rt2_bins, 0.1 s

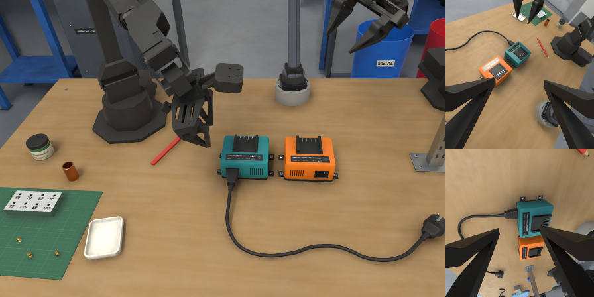R 332 -228 157, -14 30 -94, -98 9 17, 56. L 187 60 262, 21 -65 -73, -83 -51 21, 66. Camera 897 -180 617, -74 -3 -67, 2 100 -7

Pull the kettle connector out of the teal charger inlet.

0 130 133 121 122 117 167 39 128 128 128 128 128 128 0
